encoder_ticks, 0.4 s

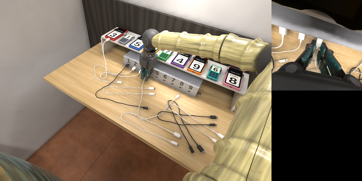R joints 99 36 67 91 97 72 -105, 812 -155 842, 0 0 -100, -38 -92 0, 15. Torso joints 614. Camera 145 -172 1427, 68 7 -73, 16 -98 6
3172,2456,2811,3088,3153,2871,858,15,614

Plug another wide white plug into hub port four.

3172,2453,2811,3076,3154,2871,851,0,614
